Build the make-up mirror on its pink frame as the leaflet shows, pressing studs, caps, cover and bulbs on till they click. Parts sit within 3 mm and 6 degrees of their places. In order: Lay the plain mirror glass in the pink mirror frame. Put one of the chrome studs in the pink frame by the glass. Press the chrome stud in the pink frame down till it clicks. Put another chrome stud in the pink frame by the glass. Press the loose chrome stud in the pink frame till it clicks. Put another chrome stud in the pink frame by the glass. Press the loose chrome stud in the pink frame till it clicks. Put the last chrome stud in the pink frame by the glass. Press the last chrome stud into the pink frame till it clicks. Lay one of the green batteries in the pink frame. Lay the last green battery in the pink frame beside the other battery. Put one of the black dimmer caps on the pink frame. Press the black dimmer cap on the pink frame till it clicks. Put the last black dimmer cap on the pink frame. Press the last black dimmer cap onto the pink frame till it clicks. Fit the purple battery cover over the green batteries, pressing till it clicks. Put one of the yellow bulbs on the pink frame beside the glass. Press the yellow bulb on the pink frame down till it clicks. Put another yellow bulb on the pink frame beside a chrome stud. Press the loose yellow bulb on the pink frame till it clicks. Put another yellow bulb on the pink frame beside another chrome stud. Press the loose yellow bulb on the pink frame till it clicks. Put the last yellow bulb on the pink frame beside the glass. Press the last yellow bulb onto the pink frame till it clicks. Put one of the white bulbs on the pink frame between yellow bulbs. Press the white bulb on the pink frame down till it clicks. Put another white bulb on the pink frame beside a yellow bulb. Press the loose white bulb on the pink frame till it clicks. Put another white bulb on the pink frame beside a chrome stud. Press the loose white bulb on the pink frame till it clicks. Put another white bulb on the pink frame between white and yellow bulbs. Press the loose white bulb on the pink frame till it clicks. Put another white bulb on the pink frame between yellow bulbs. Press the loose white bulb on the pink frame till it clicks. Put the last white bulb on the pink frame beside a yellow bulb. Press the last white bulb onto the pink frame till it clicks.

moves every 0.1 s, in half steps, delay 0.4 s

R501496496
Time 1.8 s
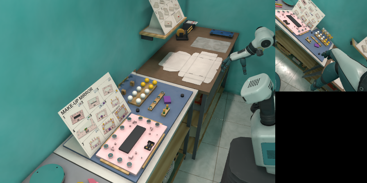C537 R631675528500600500406500535096t515488623i521606624m504606625r487607622l472604602e722666527

hold
Ri501500500r500489501l500498501
Ri502500500m501500500r500458494l502476507
Rm502500500r502436467l506446496
Rm502500500r503447447l507438468
Ri501500500r502475452l504461454
Rl501487464
Rl501500485
Rr500500498l501500497
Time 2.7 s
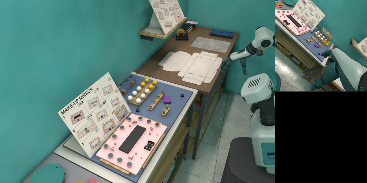C537 R631675528500600500406500535096t515488623i523605624m505606625r488565615l474579609e722666526

R503494496l501500498
R503488496e503496507
R505480497l500500498e505486507
R505472497502500502500l500500498e507476507
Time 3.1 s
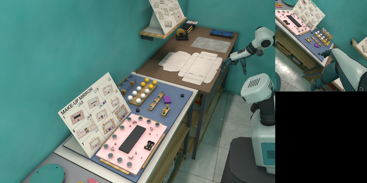C537 R631675528500600500406500534096t515488623i524605624m506606625r490540567l478539564e722666526

R503466496e509468508
R503460496e509456508
R503454496e509448508
R503448496e508444503
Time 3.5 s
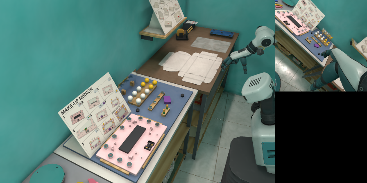C537 R631673528500600500406500534096t515488623i524605624m506606625r490540567l479539562e722664526

R501442496e507440497
R501446496e506444499
R501452496e508448503
R500456498e507452507
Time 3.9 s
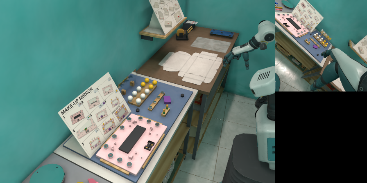C537 R632665528499600500406499534096t515488623i524605624m506606625r490540567l478539560e724654526

R498456498e507452507
R498454498e507450505
R498454498e507450505
R498454498e505450505
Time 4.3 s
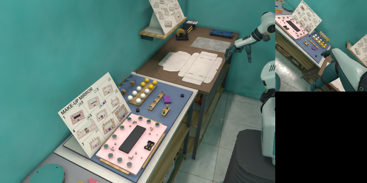C537 R632654527499600500406499534096t515488623i524605624m506606625r490540567l478539560e726642525

R498456498e505454505
R498456498e505456505
R498458498e505456505
R498454498e506454503
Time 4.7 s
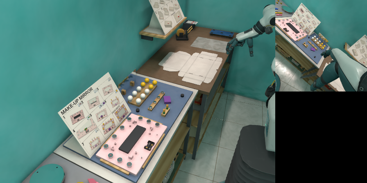C537 R632646527499600500406499534096t515488623i524605624m506606625r490540567l478539560e727630524

R498454498e504454503
R496456497e503456505
R496458497e503456505
R496458497e503456505
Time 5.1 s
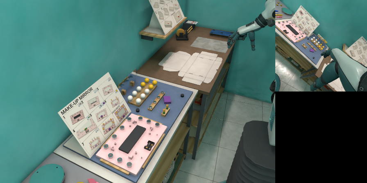C537 R632637527499600500406499534096t515488623i524605624m506606625r490540567l478539560e728619524

R498458498e503458505
R498458498e503458505
R496458497e503458507
R496456497e501456504
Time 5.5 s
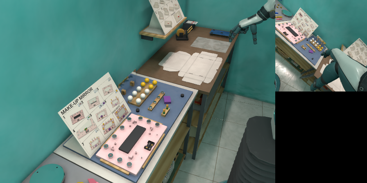C537 R632627527499600500406499534096t515488623i524605624m506606625r490540567l478539560e729609523

R496458497e501456506
R496454497e501454504
R496452499e501452504
R496452499e501454506
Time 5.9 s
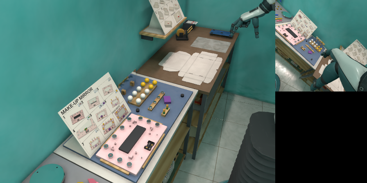C537 R632619527499600500406499534096t515488623i524605624m506606625r490540567l478539560e729599523

R496454499e501454506
R496454499e499454506
R494454497e499456504
R494458497e501458506
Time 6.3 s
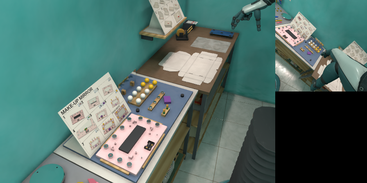C537 R632610527499600500406499534096t515488623i524605624m506606625r490540567l478539560e729588522

R496456497500500498500e501458506
R496456499e501458508
R496456499e501458508
R496460497e502462511
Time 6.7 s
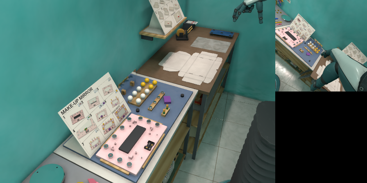C537 R632601528499600500406499534096t515488623i524605624m506606625r490540567l478539560e730577522

R496464497e501466514
R494472497e501474514
R494480497e500484510
R496488499e499496508
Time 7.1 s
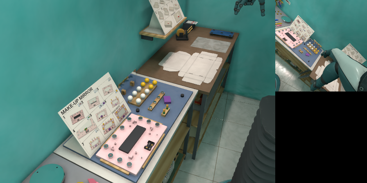C537 R632593528500600500406500534096t515488623i524605624m506606625r490540567l478539560e729568522

R496492499
hold
hold
hold
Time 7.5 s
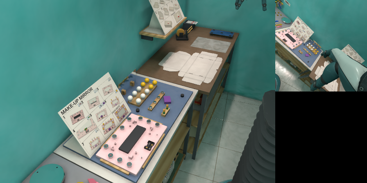C537 R632586528500600500406500534096t515488623i524605624m506606625r490540567l478539560e730560523

hold
B501500501
B505502508
B511504519
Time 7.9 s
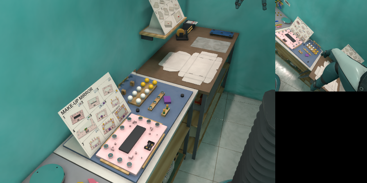C537 R632586528500600500406500534096t515488623i524605624m506606625r490540567l478539560e730560523

B518507532
B526510543
B532512553
B536514561
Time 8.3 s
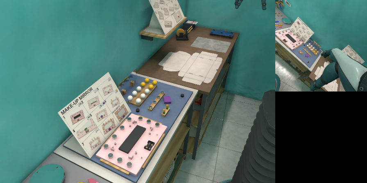C537 R630585527499600500406499533096t515488623i524605624m506606625r490540567l478539560e728560523

B540516568
B542518572
B544519577
B545519578
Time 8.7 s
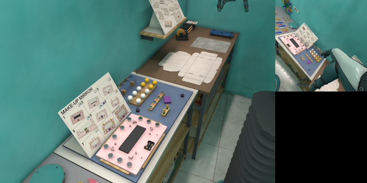C537 R604586520500600500402500520096t515488623i524605624m506606625r490540567l478539560e705559528

B545519577
B543518573
B540516569
B537515563
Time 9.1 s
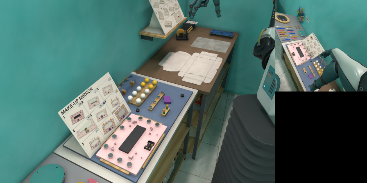C537 R568586500500600500400500497096t515488623i524605624m506606625r490540567l478539560e667560531

B532513554
B526510544
B519507534
B512505522
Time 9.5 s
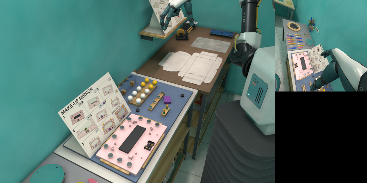C537 R536586474500600500403500476096t515488623i524605624m506606625r490540567l478539560e625560525

B506502511
hold
hold
hold
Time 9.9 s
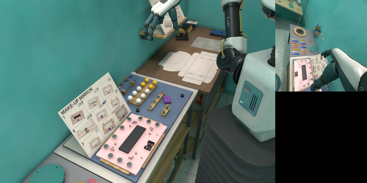C537 R521586455500600500407500464096t515488623i524605624m506606625r490540567l478539560e601560518

hold
hold
hold
hold
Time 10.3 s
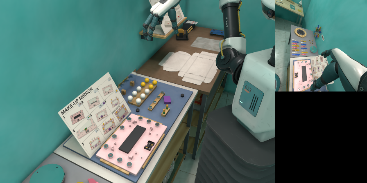C537 R521585455500600500407500463096t515488623i524605624m506606625r490540567l478539560e598560517

hold
hold
R499498496
R495500491496500499500
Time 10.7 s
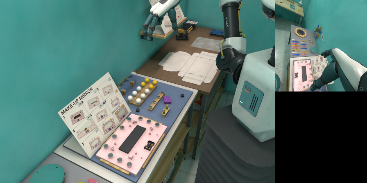C537 R521586455500600500407500463096t515488623i524605624m506606625r490540567l478539560e598560516

R493500484492500499500
R489502480486502500500
R486504475482502499500
R483504469476502498500
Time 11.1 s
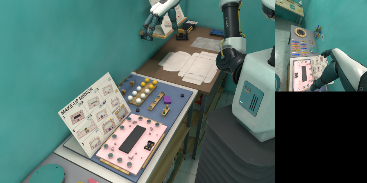C537 R521586455500600500407500463096t515488623i524605624m506606625r490540567l478539560e598560516

R482504464470502495500
R479502458465504494500
R478502453461504493500
R478498451455506490500
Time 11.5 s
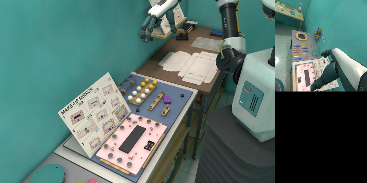C537 R519587451500599489407496464096t515488623i524605624m506606625r490540567l478539560e595562518

R479494449450506487500
R477492447446508482500
R477488447441508479500
R477482449437510477500
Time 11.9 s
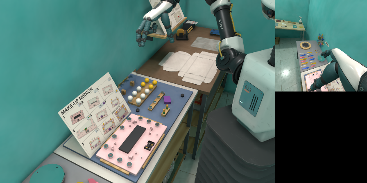C537 R515587441504593463406492468096t515488623i524605624m506606625r490540567l478539560e588567522

R477476455432510472500
R476472461429510465500
R473468469426508460500
R469466478425508456500
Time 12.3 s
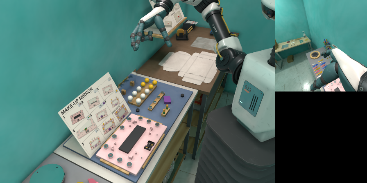C537 R511585430512570429403493477096t515488623i524605624m506606625r490540567l478539560e578576527

R465466490423508452500
R459468501420508447500
R455474512418506445500
R451482524417506443500
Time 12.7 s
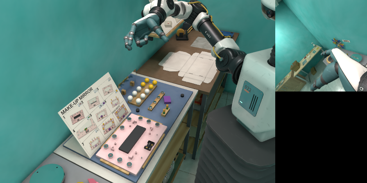C537 R506577423518521404402509483096t515488623i524605624m506606625r490540567l478539560e567591531

R445492535415504440500
R443504545414502438500
R440520552414502436500
R439534556415502438500e491608470
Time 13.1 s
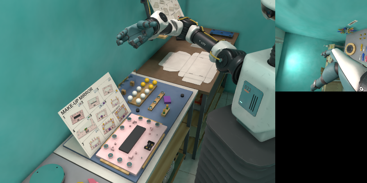C537 R497569425509459409409534475096t515488623i524605624m506606625r490540567l478539560e558611532

R443550559415500438500e501606462
R445566559413500440500e503606458
R451580556415500440500e510600453
R458590553417502443500e515592450
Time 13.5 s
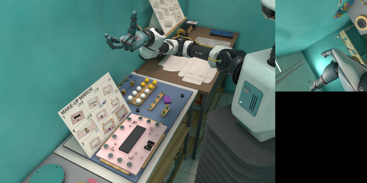C537 R484570438478416450428548450096t515488623i524605624m506606625r490540567l478539560e553634528

R465604547416504445500
R475610540420504447500
R484614532424506450500
R493614525427508453500
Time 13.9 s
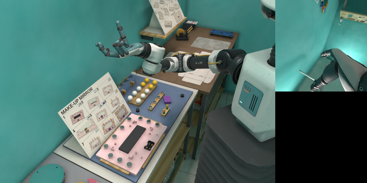C537 R471586453441419504447535423096t515488623i524605624m506606625r490540567l478539560e554655520

R501616518431510455500
R508620514441512457500
R512634512453516455500
R518644515469518456500
